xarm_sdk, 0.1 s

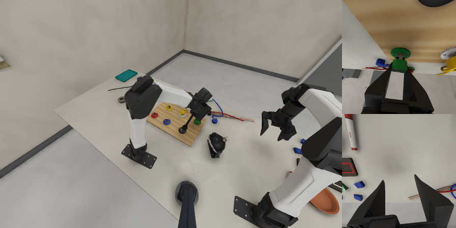R 398 -297 117, -2 -2 -100, -2 100 -2, 75. L 415 72 49, 54 -28 -79, 48 88 2, 31. Camera -90 33 642, 59 28 -76, 42 -91 0
right.set_servo_cartesian([398.4, -297.3, 116.7, -179.0, -1.3, -178.8])
right.set_gripper_position(850)
left.set_servo_cartesian([415.2, 71.6, 49.4, 178.4, 37.6, 150.3])
left.set_gripper_position(356)

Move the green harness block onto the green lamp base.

right.set_servo_cartesian([398.4, -297.2, 116.7, -179.0, -1.3, -178.7])
left.set_servo_cartesian([415.3, 71.6, 46.1, 178.5, 37.2, 150.4])
left.set_gripper_position(242)
